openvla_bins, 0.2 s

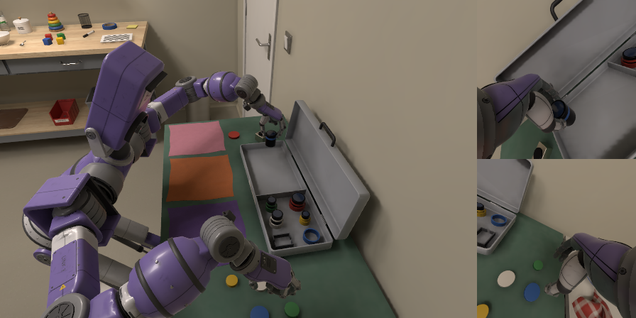R 75 294 678, 0 77 64, 100 6 -8, 58, tips 15 10 125, 24 84 126, 6 83 126, -10 41 66. L 132 -102 1182, 0 77 64, -100 -1 1, 36, tips 15 -21 124, 25 -72 125, 7 -72 125, -10 -43 56. Base. Camera 1613, 0 -77 -64

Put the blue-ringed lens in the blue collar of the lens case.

128 128 128 128 128 128 156 128 128 128 128 128 128 128 128 128 128 128 128 136 149 102 127 133 133 55 128 128 128 128 128 128 128 128 128 128 128 128 128 128 128
